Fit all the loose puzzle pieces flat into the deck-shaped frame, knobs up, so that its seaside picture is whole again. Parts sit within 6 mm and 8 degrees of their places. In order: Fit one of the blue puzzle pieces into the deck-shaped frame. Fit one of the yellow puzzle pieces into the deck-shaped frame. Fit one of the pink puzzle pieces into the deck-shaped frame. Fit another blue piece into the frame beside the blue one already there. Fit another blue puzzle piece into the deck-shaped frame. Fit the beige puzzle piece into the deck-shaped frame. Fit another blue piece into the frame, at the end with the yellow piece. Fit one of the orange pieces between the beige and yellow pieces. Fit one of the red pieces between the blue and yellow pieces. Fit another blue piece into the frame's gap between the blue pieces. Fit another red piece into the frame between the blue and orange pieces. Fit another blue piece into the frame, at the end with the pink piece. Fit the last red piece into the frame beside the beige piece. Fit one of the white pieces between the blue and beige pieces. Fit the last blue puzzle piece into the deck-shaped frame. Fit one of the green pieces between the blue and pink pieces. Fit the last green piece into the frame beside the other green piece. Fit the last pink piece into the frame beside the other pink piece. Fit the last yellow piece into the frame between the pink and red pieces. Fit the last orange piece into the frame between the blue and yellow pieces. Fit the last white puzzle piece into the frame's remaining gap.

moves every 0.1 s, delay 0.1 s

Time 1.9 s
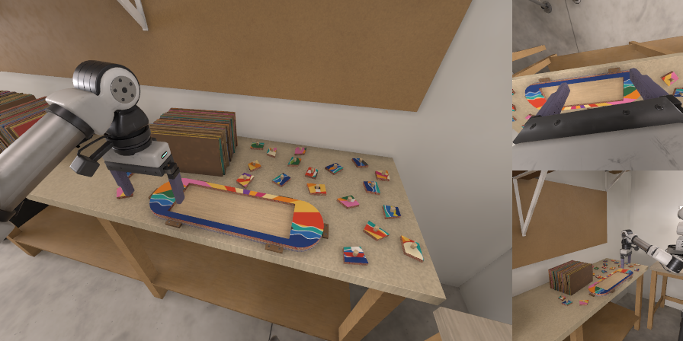C538 R442584336501600500402501520110e411562258 E511539

hold
R500497500
R500490500e500491500
R500482500e500482500
R500476500e500476500
R500476500e500477500
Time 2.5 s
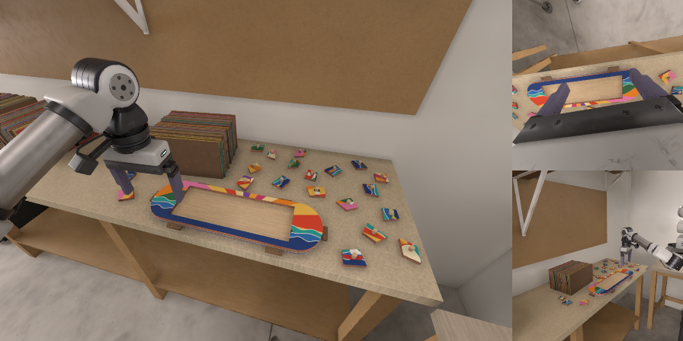C538 R442583336501600500402501520110e412561258 E511539

R500479500e500479500
R500486500e499484499
hold
hold
hold
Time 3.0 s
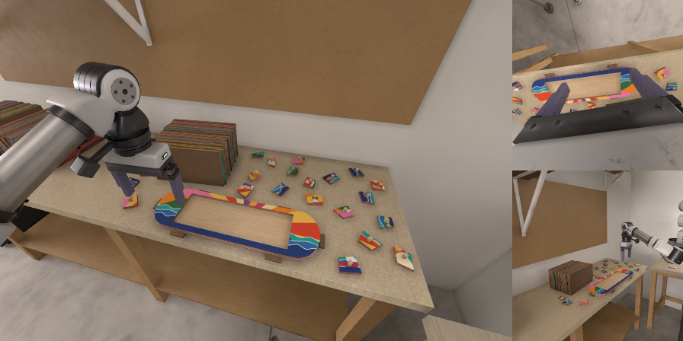C538 R442585336501600500402501520110e411562258 E511539

hold
hold
R506500505499495500460e503488502
R513502513499487500460e508472505
R524503523498477501460e513463517
R532504532497468500500e516467532
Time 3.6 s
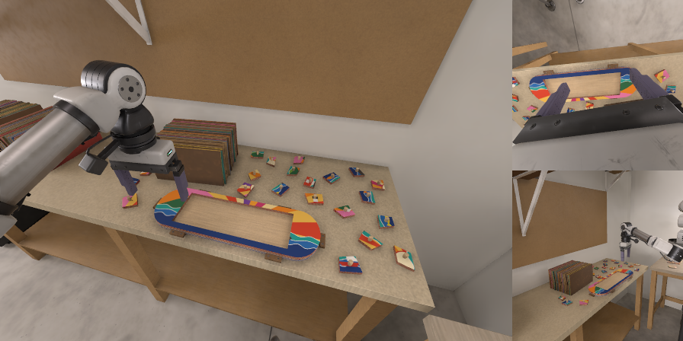C538 R445584338501600499401501512110e413557259 E511539

R540505540496460499460
R544506544496455498460
R547506546496453498460
R548505546496453497472
R548505546497453496500e524501548
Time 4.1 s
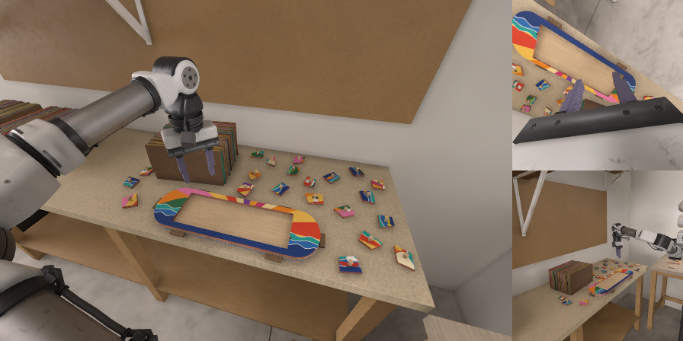C538 R467587360506600492421500438038e426543286 E511539

R547506546498453495500e523507544
R547507547499453495500e523509540
R547506547499453495500e525509537
R547505547500453494500e524515536
R547506547501452494500e525511531
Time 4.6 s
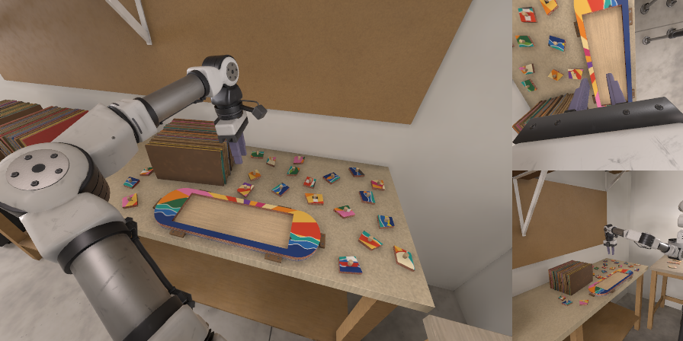C538 R489590381517598497484499401032e437545303 E511539

R547506547503452494500
R547506547503453495500
R546506547504453495500e534506528
R546506547505453496500e539506528
R543506544505456496500
